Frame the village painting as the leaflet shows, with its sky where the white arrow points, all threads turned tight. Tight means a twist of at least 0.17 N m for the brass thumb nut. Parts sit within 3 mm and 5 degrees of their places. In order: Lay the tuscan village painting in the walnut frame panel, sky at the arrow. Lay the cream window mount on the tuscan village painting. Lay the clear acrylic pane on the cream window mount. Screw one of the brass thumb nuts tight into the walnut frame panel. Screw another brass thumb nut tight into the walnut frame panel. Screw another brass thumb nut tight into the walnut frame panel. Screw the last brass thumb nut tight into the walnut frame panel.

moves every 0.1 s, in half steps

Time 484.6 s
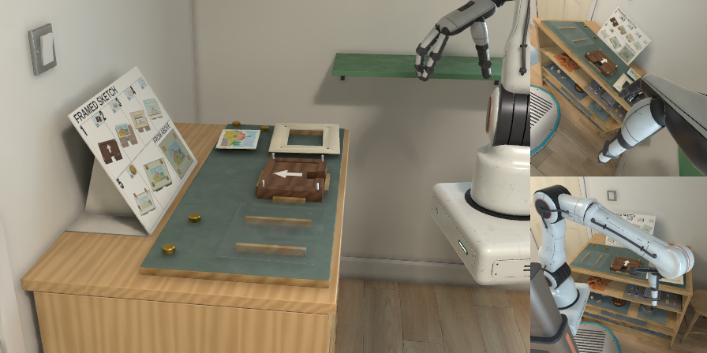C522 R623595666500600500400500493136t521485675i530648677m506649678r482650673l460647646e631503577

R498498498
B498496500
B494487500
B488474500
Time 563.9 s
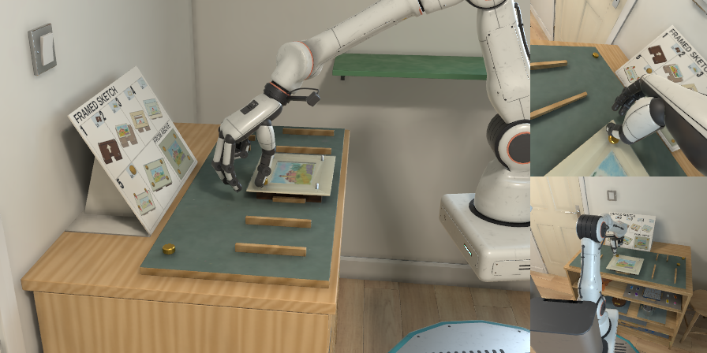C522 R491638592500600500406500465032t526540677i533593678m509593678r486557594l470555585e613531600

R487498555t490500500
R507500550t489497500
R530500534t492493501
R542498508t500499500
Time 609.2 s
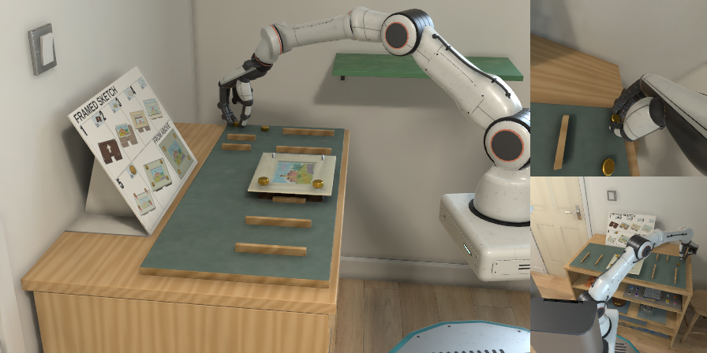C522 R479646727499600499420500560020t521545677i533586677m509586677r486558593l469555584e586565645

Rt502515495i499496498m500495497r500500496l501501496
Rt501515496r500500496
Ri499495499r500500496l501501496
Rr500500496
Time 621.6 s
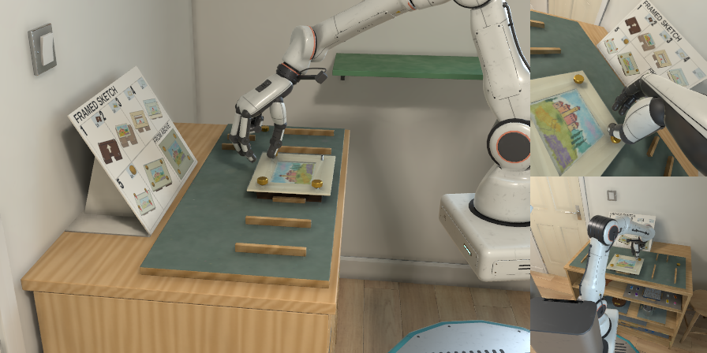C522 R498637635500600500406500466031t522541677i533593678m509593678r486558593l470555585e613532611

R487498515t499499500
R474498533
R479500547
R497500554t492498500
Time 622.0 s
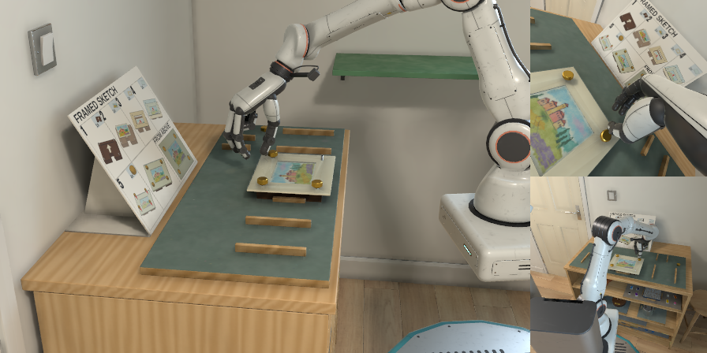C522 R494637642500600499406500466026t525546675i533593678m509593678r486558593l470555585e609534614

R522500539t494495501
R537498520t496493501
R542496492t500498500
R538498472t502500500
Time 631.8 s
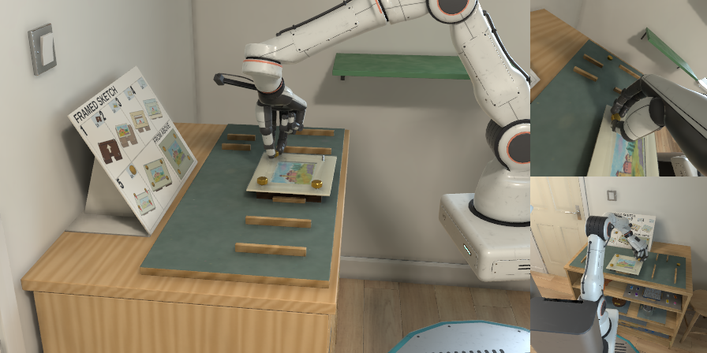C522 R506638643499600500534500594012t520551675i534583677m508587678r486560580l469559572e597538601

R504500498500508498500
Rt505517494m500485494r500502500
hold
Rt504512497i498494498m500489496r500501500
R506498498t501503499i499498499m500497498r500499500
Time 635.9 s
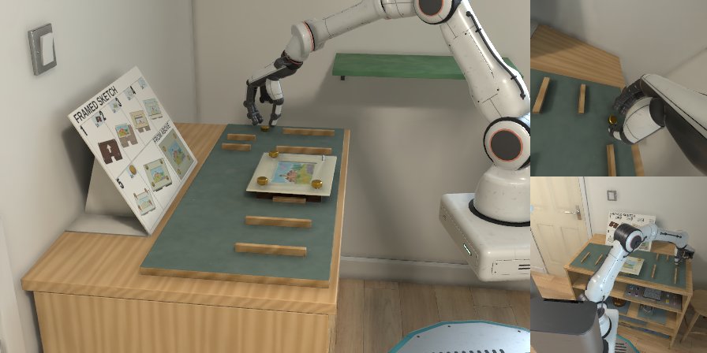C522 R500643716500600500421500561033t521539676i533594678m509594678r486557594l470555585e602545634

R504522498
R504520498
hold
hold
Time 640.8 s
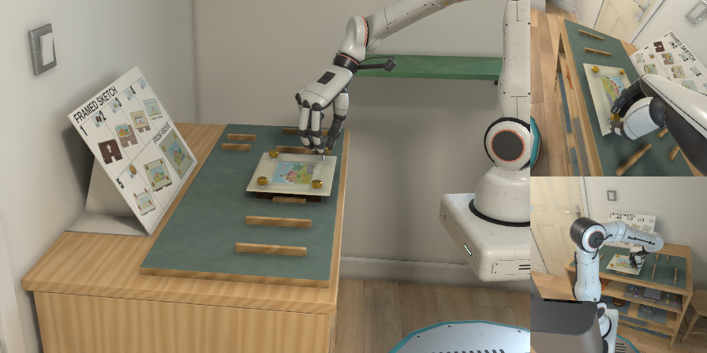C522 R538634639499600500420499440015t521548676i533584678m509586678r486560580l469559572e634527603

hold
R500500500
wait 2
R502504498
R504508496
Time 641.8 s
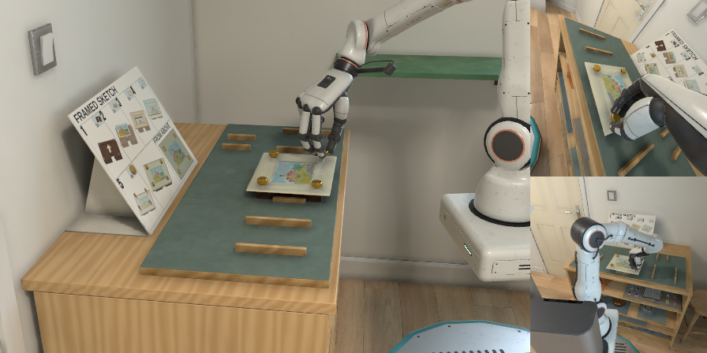C522 R538636639499600500420499440015t521548676i533584678m509586677r486560580l469559572e634527604

R500504500
hold
hold
hold
R502502500
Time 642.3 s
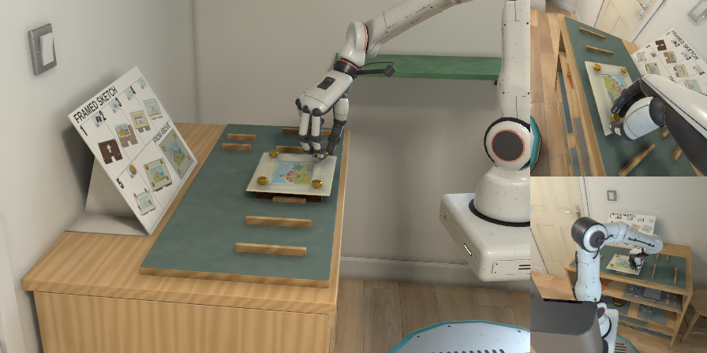C522 R538637639499600500420499440015t521548676i533584678m509586677r486560580l469559572e633527604

R502506500500502500500
R502506498500516500500
R502504498500530500500t501510497m500495498
R502502498500538500500t501512497i499495499m500494498
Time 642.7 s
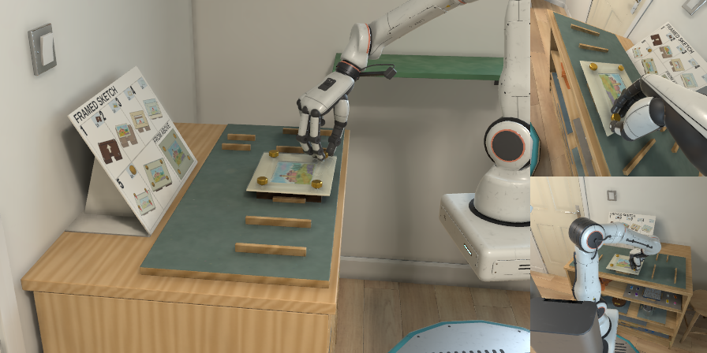C522 R538638639499600500413499450015t521549676i533584678m509586677r486560580l469559572e636527602

R502502498500536500500t502513496i499494498m500493497
R502502498500522500500
R502502500502508500500
hold
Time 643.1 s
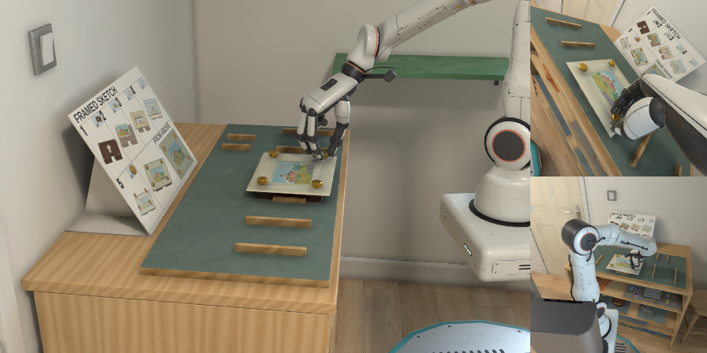C522 R538638639499600499406499465014t520549676i533584678m509586677r486560580l469559572e640526599

hold
R498502500t502509497i499496499m500495498
R494500500t501503499i500499499m500498499
R490500497t500500499i500501500m500501500
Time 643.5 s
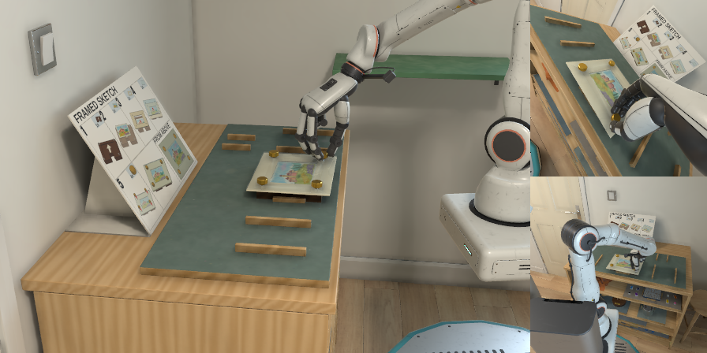C522 R538638638500600500406500466015t521547676i533583677m509585677r486560580l469559572e640526599

R488500497t500500499i500502500m500502500
R486500497t500501500i500503501m500504501
R484500495t500502499i500503500m500504500
R487500479t500500499i500507500m500506500r500499502l500499502
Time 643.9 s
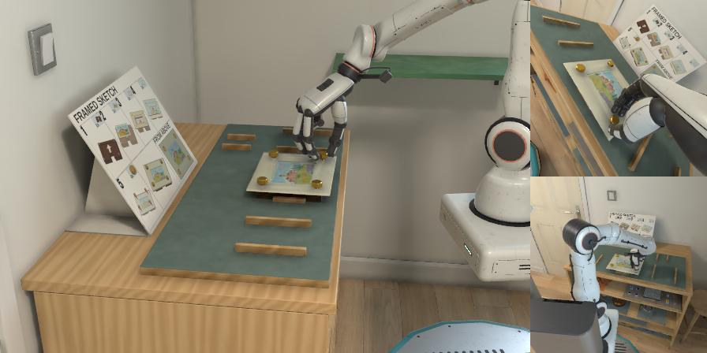C522 R536638638500600500406500466027t521539677i534586678m509589677r486560580l469559572e638526600

R488500463t500501499m500504500r500496504
R478500463t502505499r500498508l501497507
R465498478i500502501m500501501r500499506l501499504
R460498504t500509499r500500504l501498508
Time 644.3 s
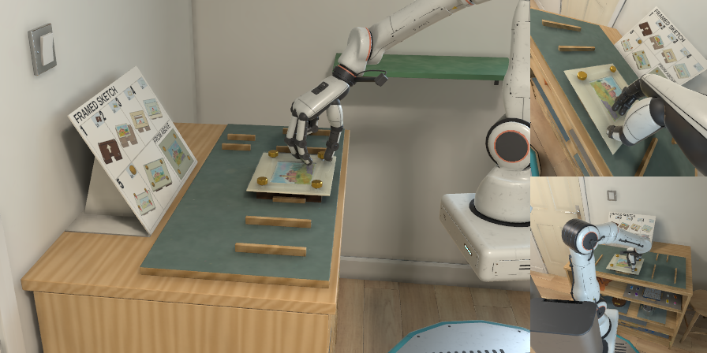C522 R531638632500600500406500466035t523536677i534592678m509593677r486558587l469557578e638526599

R464498528t498508498i500501500r500500503l501499506
R480498543r500500503
R497498550t493500500r500500503
R520500539t493495501r500500503l501500501
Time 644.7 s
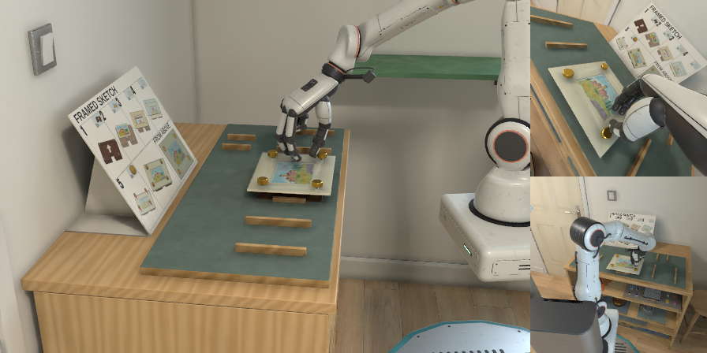C522 R526638639500600500406500466023t523549674i534593678m509593678r486558590l470556584e632527603

R535500520t495492502r500500503
R538500494t498491502r500500503
R533500474t501492502
R520500457t504493501
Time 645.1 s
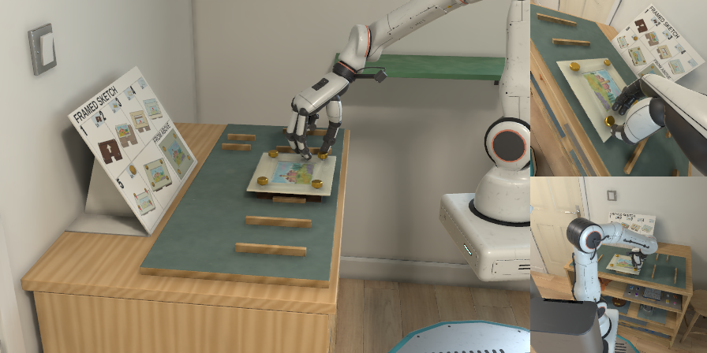C522 R533638640499600500406499466031t515541676i534593678m509593678r486557593l470556584e637527601

R503498450t506497501
R482498461t508502500
R467498478t507507499
R460498504t504510499
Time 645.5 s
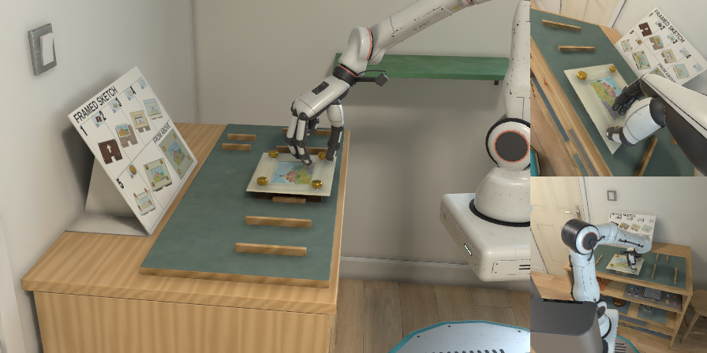C522 R532638632500600500406500466041t524531678i534593678m509593678r486557594l470556584e638526599

R462498528t500511498
R478498543t497510499
R495498550t491505499
R518500541t489497501
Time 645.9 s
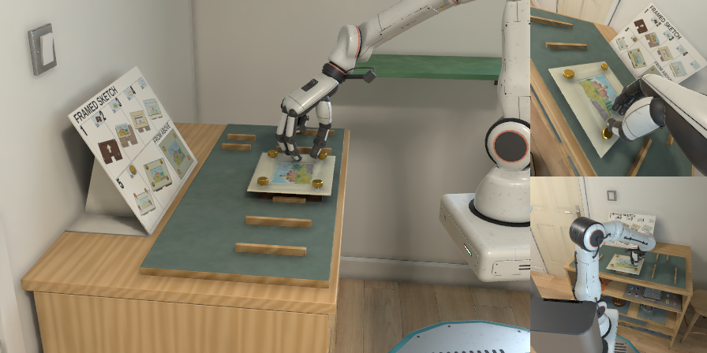C522 R527637639500600500406500466021t527550674i534593678m509593678r486557594l470556584e632527603

R533502522t491491502
R540500496t494488502
R537500474t499487502
R522500457t502490502
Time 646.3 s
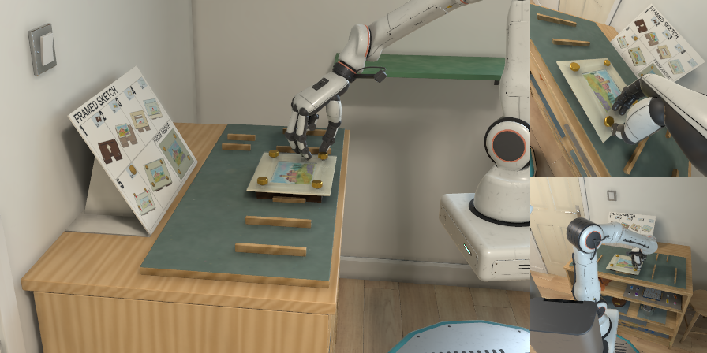C522 R534638640499600501406499466031t514541676i534593678m509593678r486557594l470556584e637527601

R503500450t506494502
R482500459t508501501
R467498478t508507500
R460498506t505510499
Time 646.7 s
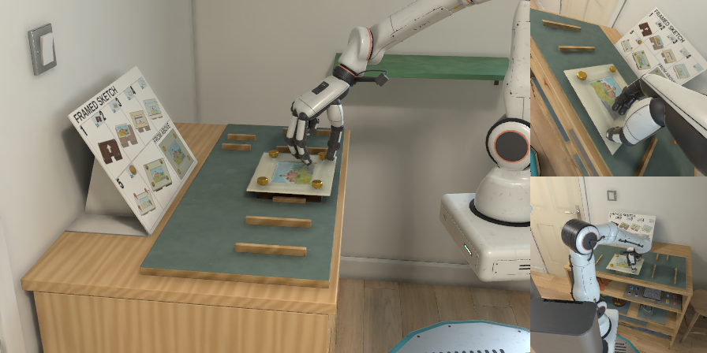C522 R532638632500600500406500466043t522529678i534593678m509593678r486557594l470556584e638526599

R462498528t501512498
R478498543t497511498
R495498550
R516498543t489498500
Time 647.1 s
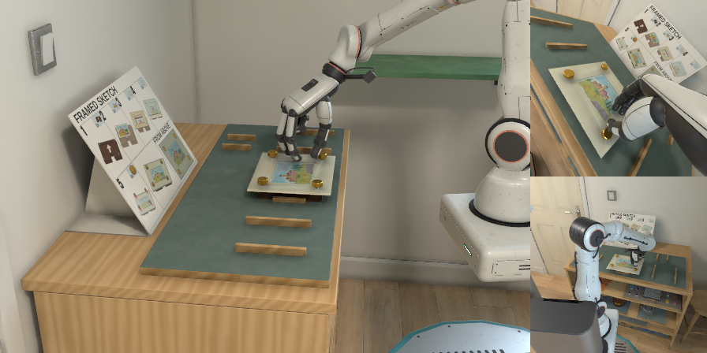C522 R526637637500600500406500466023t530548675i534593678m509593678r486557594l470556584e633527603

R533502524t490492501
R540502496t493488502
R538502472t497488502
R522500457t501491502
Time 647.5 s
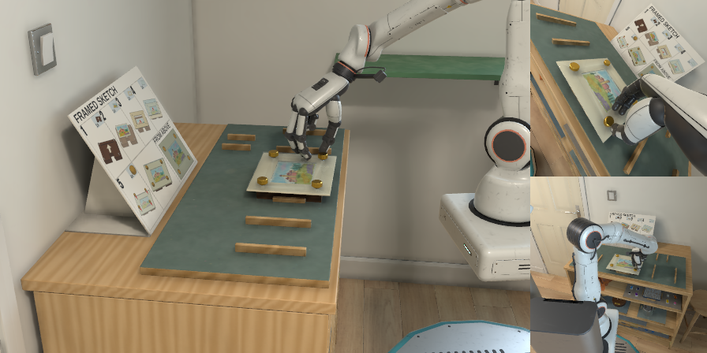C522 R533638640499600500406499466028t515543675i534593678m509593678r486557594l470556584e637527601

R505498450t505494502
R482498461t508501501
R465498478t508507500
R460500504t505511499
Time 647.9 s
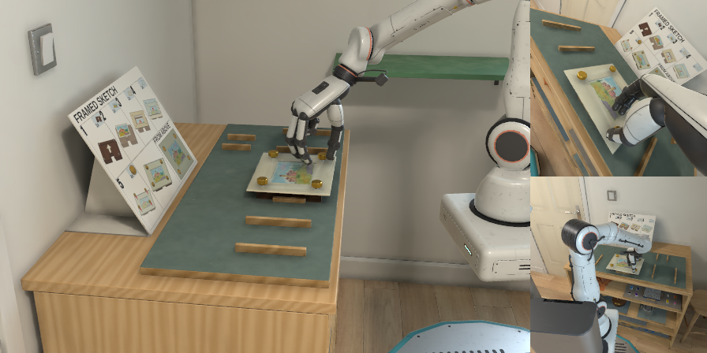C522 R532638632500600500406500466043t522529678i534593678m509593678r486557594l470556584e638526599

R463498526t501512498
R478498543t497511498
R493498552t491509498
R514496545t489502500
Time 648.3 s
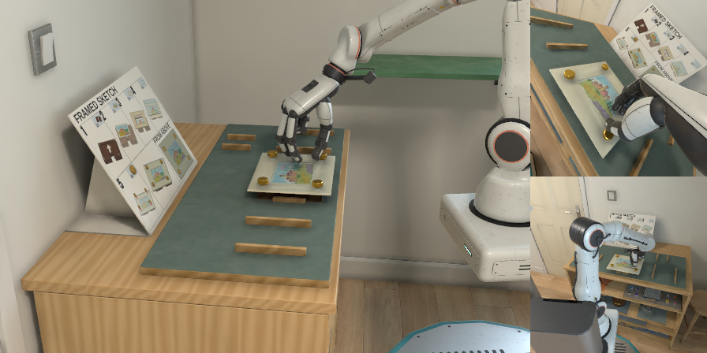C522 R527638638500600500406500466021t531550674i534593678m509593678r486557594l470556584e632527603

R533500526t487493502
R542500498t491488502
R539502474t494487503
R522500457t500489502
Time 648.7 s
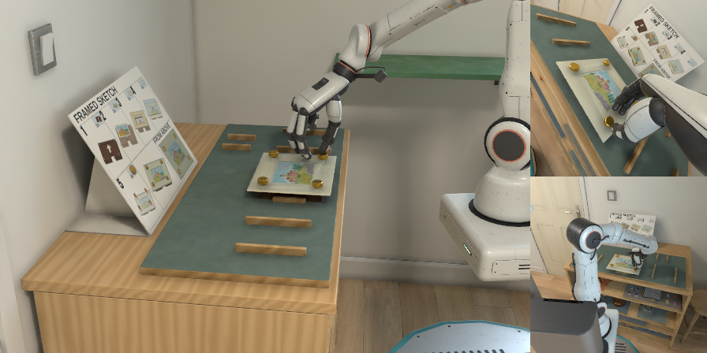C522 R533638640499600500406499466027t514545675i534593678m509593678r486557594l470556584e637526601

R503500450t505494502
R480500457t509500500
R465498472t510507500
R473498489t506511499
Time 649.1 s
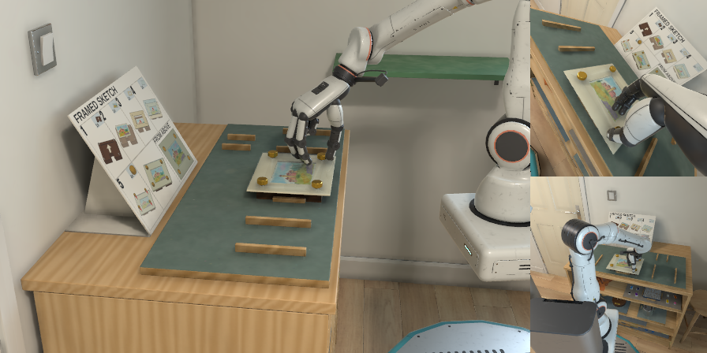C522 R531638631500600500406500466041t521530678i534593678m509593678r486557594l470556584e638526599

Rt502511498
Rt500508498
Rt499503499
R498500502t498499500
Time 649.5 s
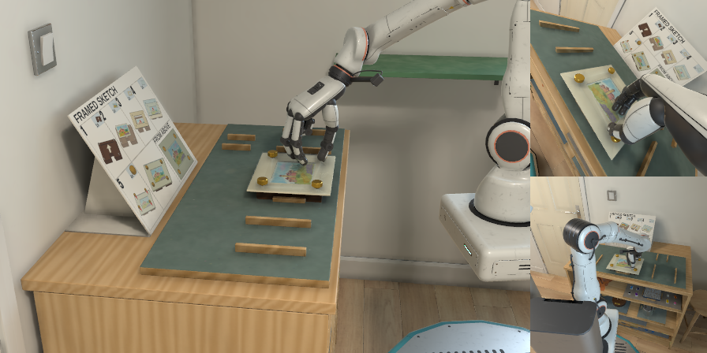C522 R530638631500600500406500466030t523542676i534593678m509593678r486557594l470556584e638526599

R485500515
R474498531
R479498547
R495498554t491499500
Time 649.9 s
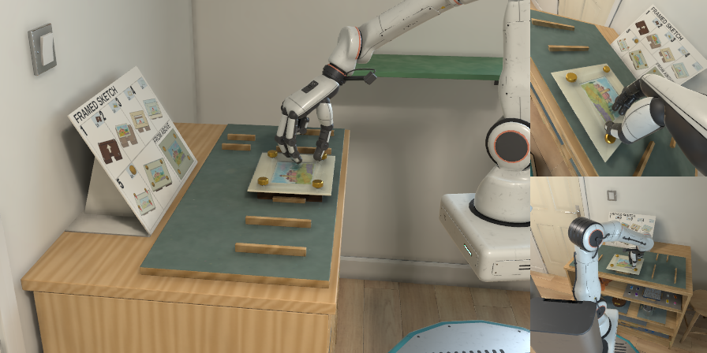C522 R527638634500600499406500466031t531541676i534593678m509593678r486557594l470556584e633527603

R517498549t487496501
R537502524t490490502
R542500494t496493501
R538500472t497496501
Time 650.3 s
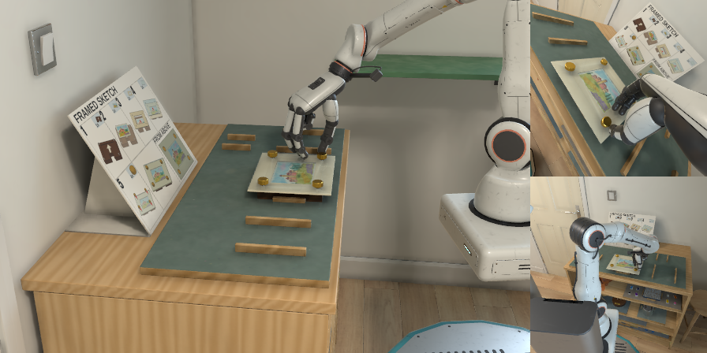C522 R532638641499600500406499466033t517538676i534593678m509593678r486557594l470556584e635527602

R522498455t502500500
R501498450t505503500
R480500463
R465498480t504507499
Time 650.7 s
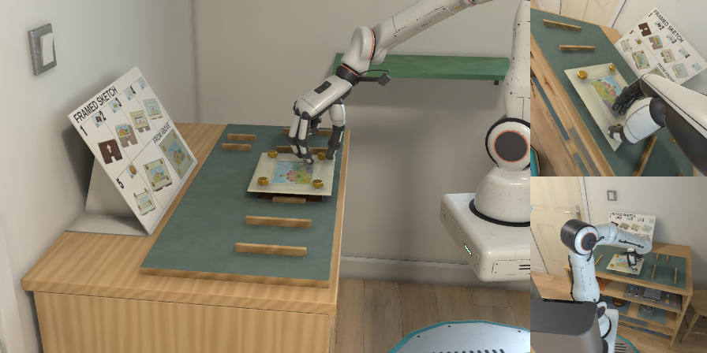C522 R533638632499600501406500466035t521536677i534593678m509593678r486557594l470556584e639526599

R460498508t502506499
R464498530
R482500545
R495500554t491506499
